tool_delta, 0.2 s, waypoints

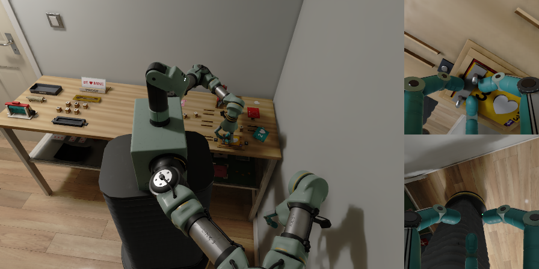R 298 760 362, 0 100 1, -80 1 -61, 36, tips 0 -26 133, 23 13 133, -23 13 133. L 176 974 986, -12 99 0, 60 7 80, 23, tips 0 19 131, 18 -10 132, -17 -9 132. Base. Camera 990, 3 69 72, 100 -5 0

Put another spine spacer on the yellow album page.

R500500500500500500501t500500500i500500500m500500500 L500500499500500500506t500507502i503498500m497498500 B500500500
